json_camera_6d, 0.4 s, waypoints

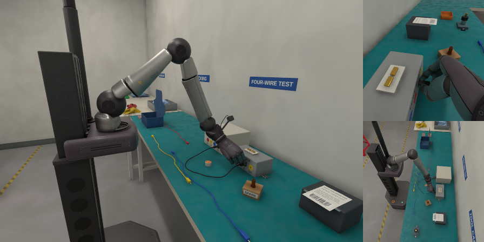R 283 188 812, 55 75 37, 28 26 -93, 0, tips 8 42 121, 16 61 126, 7 45 62, -10 43 56, -22 42 51. Base. Camera 444, 1 -96 -27
{"arm": {"position": [0.283, 0.188, 0.812], "rotation": [0.786, -0.615, 0.069, 0.281, 0.255, -0.925], "gripper": 0.000, "thumb": [0.008, 0.042, 0.121], "index": [0.016, 0.061, 0.126], "middle": [0.007, 0.045, 0.062], "ring": [-0.010, 0.043, 0.056], "little": [-0.022, 0.042, 0.051]}, "base": [0.000, 0.000, 0.000]}

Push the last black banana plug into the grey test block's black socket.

{"arm": {"position": [0.282, 0.188, 0.817], "rotation": [0.782, -0.618, 0.076, 0.295, 0.260, -0.919], "gripper": 0.000, "thumb": [0.008, 0.039, 0.122], "index": [0.016, 0.063, 0.126], "middle": [0.007, 0.045, 0.063], "ring": [-0.010, 0.043, 0.056], "little": [-0.021, 0.041, 0.051]}, "base": [0.000, 0.000, 0.001]}
